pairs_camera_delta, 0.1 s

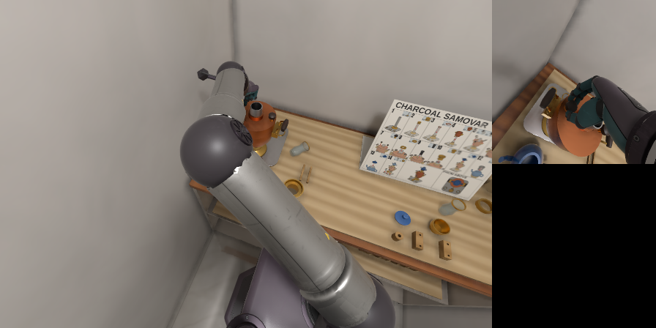R -17 -214 828, -1 52 85, 34 -80 50, 19, tips 15 30 124, 24 64 125, 6 63 125, -10 40 59, -21 40 53. Base. Camera 857, 0 -51 -86

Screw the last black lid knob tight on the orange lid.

position x=-1 y=+0 z=+0 rotation rx=+0.9 ry=+13.5 rz=+20.5 grip=-15 thumb thumb_x=+2 thumb_y=+20 thumb_z=-7 index index_x=-2 index_y=-11 index_z=-3 middle middle_x=+0 middle_y=-11 middle_z=-4 ring ring_x=+0 ring_y=+1 ring_z=-2 little little_x=+0 little_y=+1 little_z=-1 | base forward=+0 left=+0 turn_left=+0.0
